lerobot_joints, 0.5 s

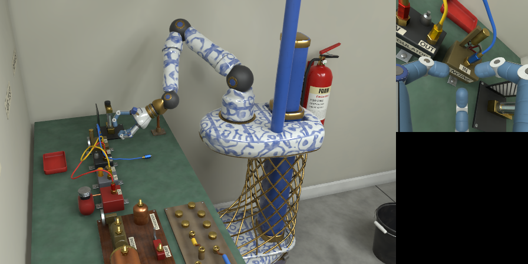R joints 53 60 57 139 12 -62 27, 570 4 922, 87 2 -48, 10 -98 15, 38, tips 0 -27 132, 23 14 133, -24 14 133. Torso joints 557. Base. Camera 600 1526 1750, -21 -85 -48, -97 22 2
{"j1.pos": 52.8, "j2.pos": 60.3, "j3.pos": 56.9, "j4.pos": 139.0, "j5.pos": 11.8, "j6.pos": -61.7, "j7.pos": 26.6, "grip.pos": 27, "thumb_x.pos": 0.0, "thumb_y.pos": -26.8, "thumb_z.pos": 132.5, "index_x.pos": 23.0, "index_y.pos": 13.6, "index_z.pos": 132.7, "middle_x.pos": -23.5, "middle_y.pos": 13.6, "middle_z.pos": 132.6, "t1.pos": 557.4, "forward.pos": 0.0, "left.pos": 0.0, "turn_left.pos": 0.0}

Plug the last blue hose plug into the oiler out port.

{"j1.pos": 49.4, "j2.pos": 45.3, "j3.pos": 56.1, "j4.pos": 137.4, "j5.pos": 35.3, "j6.pos": -35.8, "j7.pos": 17.3, "grip.pos": 26, "thumb_x.pos": 0.0, "thumb_y.pos": -26.5, "thumb_z.pos": 132.3, "index_x.pos": 23.1, "index_y.pos": 13.8, "index_z.pos": 132.5, "middle_x.pos": -23.6, "middle_y.pos": 13.7, "middle_z.pos": 132.5, "t1.pos": 557.4, "forward.pos": 0.0, "left.pos": -0.1, "turn_left.pos": 0.0}
